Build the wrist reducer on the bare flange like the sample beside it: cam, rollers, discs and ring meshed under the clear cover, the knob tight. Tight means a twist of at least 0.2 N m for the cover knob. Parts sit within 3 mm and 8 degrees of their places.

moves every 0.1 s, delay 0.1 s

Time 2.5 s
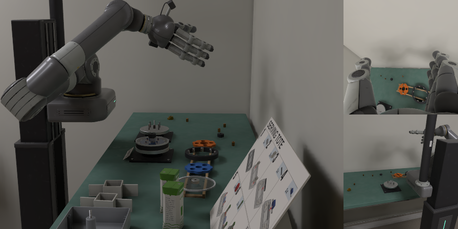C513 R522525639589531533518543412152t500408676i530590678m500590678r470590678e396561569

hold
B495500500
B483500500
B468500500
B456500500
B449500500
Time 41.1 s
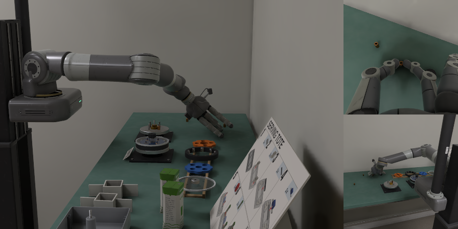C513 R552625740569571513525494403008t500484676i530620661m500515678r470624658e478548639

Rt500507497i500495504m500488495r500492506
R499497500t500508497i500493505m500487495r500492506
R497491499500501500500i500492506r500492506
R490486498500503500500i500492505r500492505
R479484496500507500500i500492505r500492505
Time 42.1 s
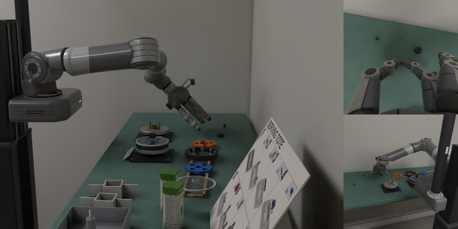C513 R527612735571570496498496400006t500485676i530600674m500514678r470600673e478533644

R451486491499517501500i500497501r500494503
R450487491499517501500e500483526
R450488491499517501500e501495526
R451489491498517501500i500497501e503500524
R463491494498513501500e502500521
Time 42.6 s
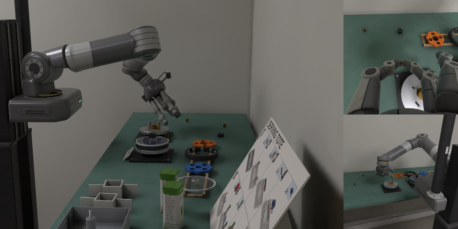C513 R499605729565571474468495405006t500485676i530597675m500514678r470595676e478526656

R482496497
R496499499499502501500
hold
hold
hold
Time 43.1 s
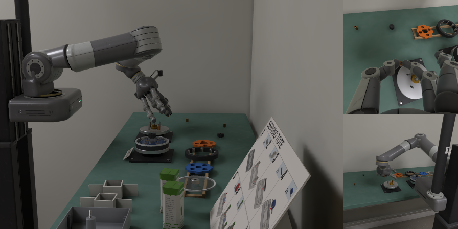C513 R495604729563571470463494407006t500485676i530595676m500514678r470594676e478526659

hold
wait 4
R502497500500496500500
R504494500501492501500
R505491500501488502500
R506490500501485502500
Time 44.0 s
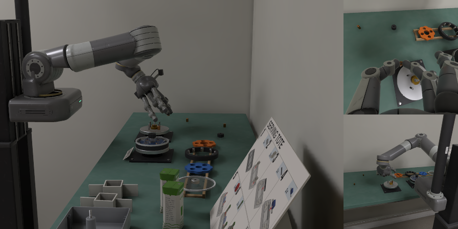C513 R496602729565572476471494404006t500485676i530595676m500514678r470594676e478526653

R506490500501483501500
R506490500502482501500
R506490500502482501500
R506491500501482501500
R506491500501482500500e490515463
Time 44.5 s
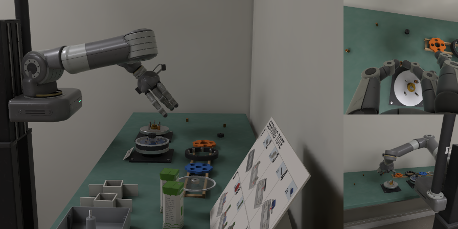C513 R500597730567574499504495400006t500485676i530595676m500514678r470594676e474529633

R506492500501482499500e489518463
R505493500502482498500
R504494500502482498500
R505494499502482497500
R504495499503482497500
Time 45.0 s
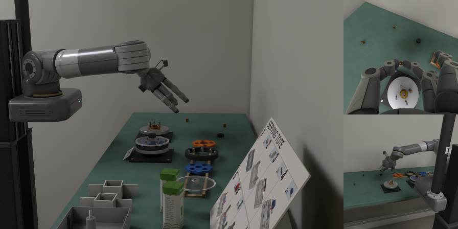C513 R502593731565573522535496406006t500485676i530595676m500514678r470594676e469537618

R503496499504482497500
R503496499504482496500
R503497499504483496500
R503499499505483496500
R503499498506483497500
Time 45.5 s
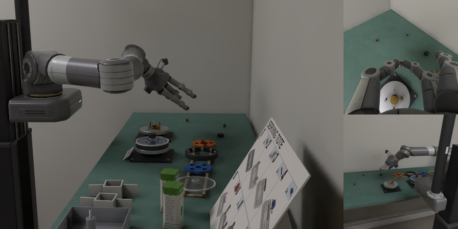C513 R504590731557566549567497426006t500485676i530595676m500514678r470594676e454553597

R502499498506483497500
R502500498507484497500
R502501499506486497500
R501501499505488498500
R501501499504491499500
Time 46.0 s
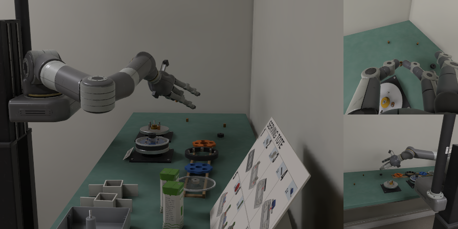C513 R505589731543556571586499448006t500485676i530595676m500514678r470594676e443563588

R501501499503495499500
hold
hold
hold
R499500500
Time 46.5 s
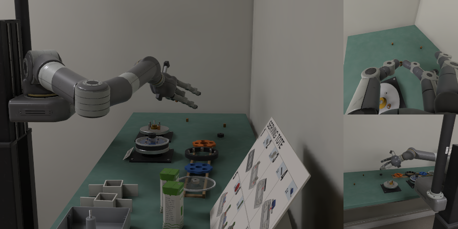C513 R505590730539553575589500454006t500485676i530595676m500514678r470594676e441564587

R498500501
R496500503500498500500
R494500504500497500500
R491501505500496500500e502491501
R488501507500495501500e503489501
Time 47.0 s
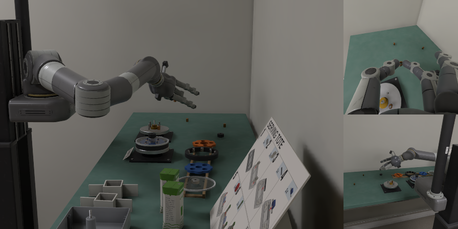C513 R502590732536553577591500458006t500485676i530595676m500514678r470594676e442563587

R486500508500494500500e503488501
R484501508500494500500e503486501
R483500508500493500500e503484501
R483499509500493500500e504480501
R483499509500494501500e505479503
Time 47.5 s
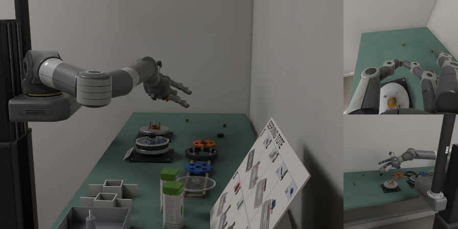C513 R494590736528553580595500467006t500485676i530595676m500514678r470594676e443557587

R483499508500494501500e504478502
R483499507500494500500e503474502
R485499507499494500500e504472503
R486498506499495500500e504473506
R487498506500496500500e503472507
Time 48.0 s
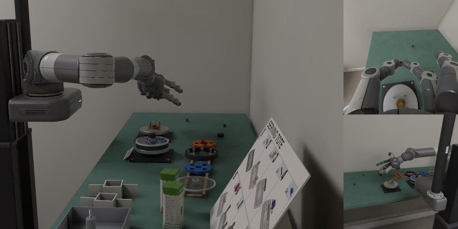C513 R484589741518554582598500479006t500485676i530595676m500514678r470594676e446540589

R489497505500497500500e502469507
R490498505500497500500e501467507
R491498504500497500500e500468508
R493498504e500467511
R494498503500499500500e499466513
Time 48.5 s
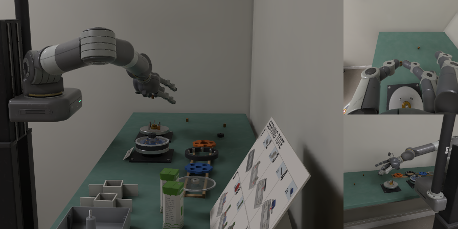C513 R479588744514554583599500483006t500485676i530595676m500514678r470594676e446521595

R495498503500499501500e498466514
R495498503500499501500e498467515
R496498503500499500500e497467517
R496497503e496470517
R496498502e496475515
